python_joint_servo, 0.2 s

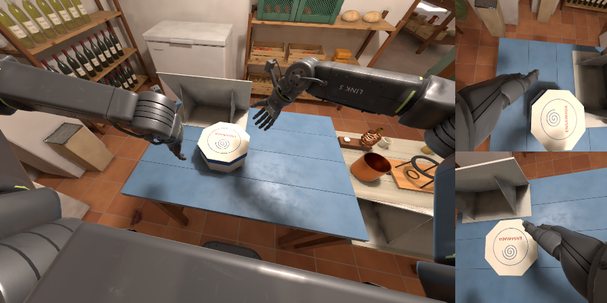R joints 100 29 -101 91 -74 60 -79, 529 10 240, -36 72 -60, 65 -27 -71, 23, tips 58 74 73, 27 105 94, 5 112 100, -17 106 95, -37 89 82. L joints 126 57 -125 144 -107 75 39, 418 188 240, 70 -39 -60, 25 -66 71, 23, tips 58 -74 72, 26 -106 94, 5 -112 99, -17 -106 95, -38 -90 82. Torso joints 757. Base. Camera 126 14 597, 58 11 -81, 18 -98 0
right.servo_j([1.740, 0.511, -1.761, 1.581, -1.291, 1.046, -1.372])
right.gripper.move(0.023)
right.move_thumb(0.058, 0.074, 0.073)
right.move_index(0.027, 0.105, 0.094)
right.move_middle(0.005, 0.112, 0.100)
right.move_ring(-0.017, 0.106, 0.095)
right.move_little(-0.037, 0.089, 0.082)
left.servo_j([2.205, 0.993, -2.185, 2.517, -1.871, 1.309, 0.676])
left.gripper.move(0.023)
left.move_thumb(0.058, -0.074, 0.072)
left.move_index(0.026, -0.106, 0.094)
left.move_middle(0.005, -0.112, 0.099)
left.move_ring(-0.017, -0.106, 0.095)
left.move_little(-0.038, -0.090, 0.082)
torso.move(0.757)
base.move(0.000, 0.000, 0.000)

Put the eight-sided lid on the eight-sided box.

finish()
